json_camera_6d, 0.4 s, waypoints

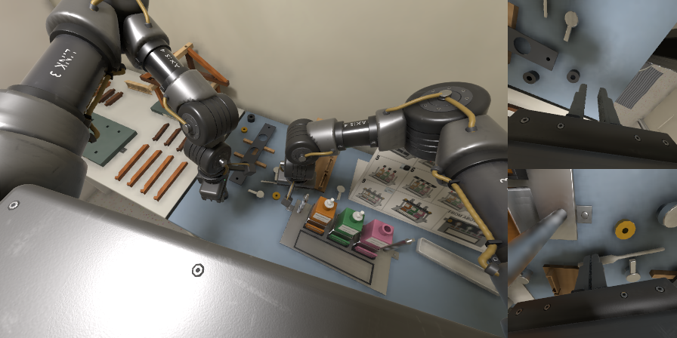R 140 62 716, 12 35 93, -98 -12 17, 2. L -94 73 601, 0 52 85, -20 84 -51, 21. Base. Camera 677, 0 -52 -85
{"right": {"position": [0.140, 0.062, 0.716], "rotation": [-0.176, 0.929, -0.327, -0.977, -0.125, 0.173], "gripper": 0.002}, "left": {"position": [-0.094, 0.073, 0.601], "rotation": [0.981, 0.166, -0.103, -0.195, 0.836, -0.513], "gripper": 0.021}, "base": [0.000, 0.000, 0.000]}

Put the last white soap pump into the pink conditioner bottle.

{"right": {"position": [0.141, 0.064, 0.719], "rotation": [-0.174, 0.929, -0.326, -0.978, -0.123, 0.171], "gripper": 0.000}, "left": {"position": [-0.093, 0.074, 0.601], "rotation": [0.981, 0.160, -0.111, -0.194, 0.835, -0.515], "gripper": 0.021}, "base": [0.000, 0.000, 0.000]}
